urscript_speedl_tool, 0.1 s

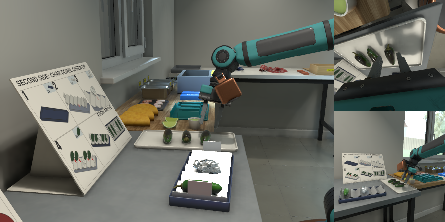R 141 298 1073, -26 93 -24, 95 21 -24, 40. Camera 359, 0 23 97, 100 1 0

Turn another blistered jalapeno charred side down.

speedl(in_tool([0.007, -0.004, 0.057, 0.06, -0.04, 0.04]), a=5)
rq_move(163)
